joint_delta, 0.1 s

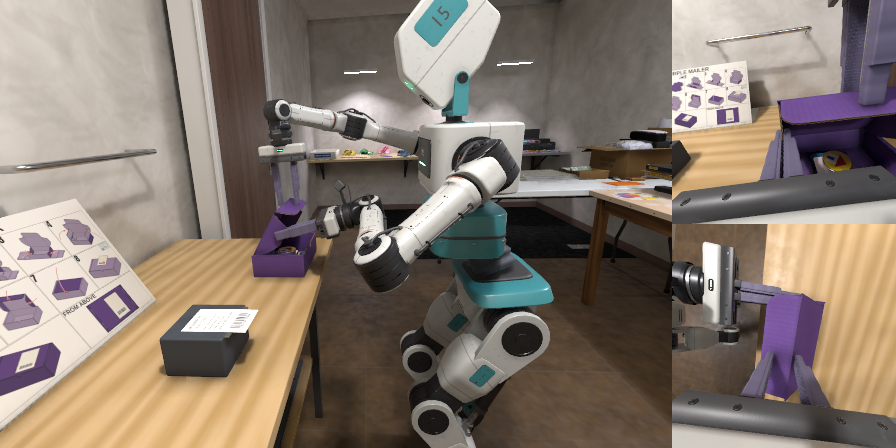R joints 107 4 -93 54 107 -100 -37, 536 -25 991, -5 0 -100, 100 -3 -5, 38. L joints 55 31 -82 126 -16 -93 83, 541 89 922, 97 1 -25, 1 -100 2, 2. Torso joints 285. Base. Camera 302 1004 1206, 9 -96 -27, -100 -8 -4

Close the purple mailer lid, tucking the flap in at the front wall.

R478496494486483518487499 L500500503502505500500512 B500500500
